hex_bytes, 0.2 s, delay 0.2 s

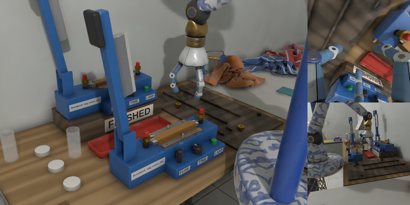R 133 399 935, 0 100 -1, -67 -1 -74, 78, tips 0 -47 147, 40 23 147, -41 24 147. Base. Camera 528, 1 43 90, 100 -3 0

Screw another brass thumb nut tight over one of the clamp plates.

8008008008008008001158007757F587E8487F678183E7F7800800800
